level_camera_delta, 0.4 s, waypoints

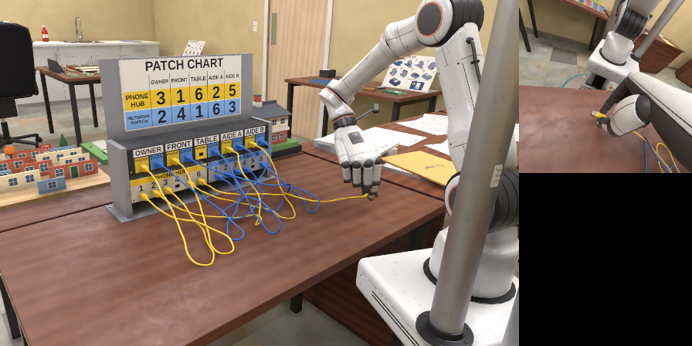R 322 449 1048, 19 98 3, 17 0 -98, 1, tips 21 49 177, 24 79 178, 9 64 88, -14 61 79, -31 59 72. Base. Camera 508, 1 36 93, 100 -2 0

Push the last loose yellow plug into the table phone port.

R438443511500466499499t505531489i505472488m500500501r499500499l501499500 B500500500
